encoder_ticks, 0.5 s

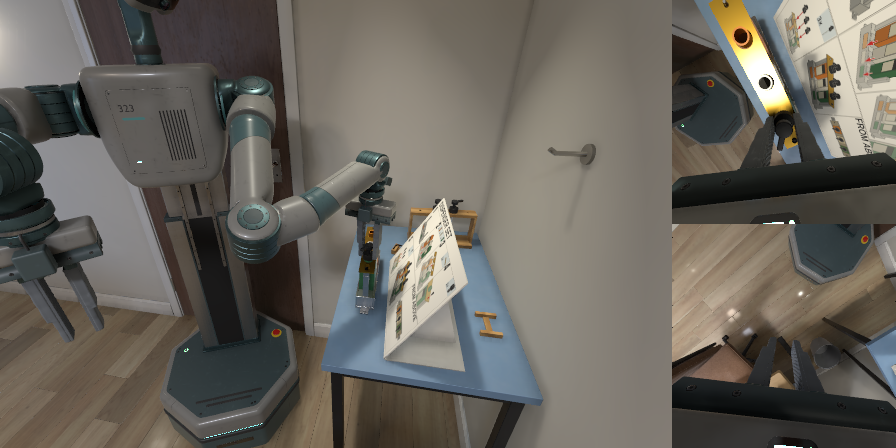R joints 90 24 -89 102 -89 91 -123, 582 -58 1066, 0 0 -100, -36 93 1, 26. L joints 64 -8 94 133 -66 -102 -164, 303 507 923, 0 0 -100, 66 75 0, 32. Torso joints 800. Base. Camera 1012 246 1431, -85 20 -48, 23 97 -1
3076,2318,1040,3205,1030,3085,649,26,2779,1955,3116,3560,1300,892,179,32,800,0,0,2048

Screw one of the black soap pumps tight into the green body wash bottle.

3076,2318,1040,3205,1030,3085,649,26,2779,1955,3116,3561,1299,892,178,74,800,0,0,2048
